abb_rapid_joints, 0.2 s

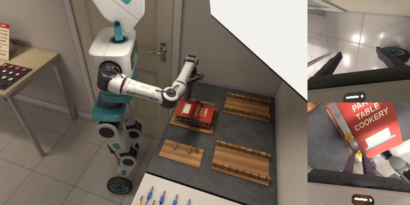R joints 75 9 -76 83 -106 99 123, 462 7 918, -1 0 -100, -79 -62 1, 25. L joints -24 20 -50 32 35 -17 -70, -180 325 393, -34 0 -94, 94 3 -34, 128. Torso joints 386. Base. Camera 359 -1116 1860, -7 74 -67, 100 8 -2
T_ROB_R: MoveAbsJ [74.9,8.6,-76.3,82.8,-106.0,99.2,122.9], vmax, fine, tool0;
T_ROB_R: g_MoveTo 24.6;
T_ROB_L: MoveAbsJ [-24.2,20.5,-50.1,32.5,34.7,-16.8,-69.6], vmax, fine, tool0;
T_ROB_L: g_MoveTo 128.0;
Set_torso [386.0];
Set_base [0.0,0.0,0.0];

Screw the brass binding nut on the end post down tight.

T_ROB_R: MoveAbsJ [73.5,8.1,-74.2,82.7,-108.3,100.8,151.9], vmax, fine, tool0;
T_ROB_R: g_MoveTo 0.2;
T_ROB_L: MoveAbsJ [-24.2,20.5,-50.2,32.4,34.8,-16.8,-69.7], vmax, fine, tool0;
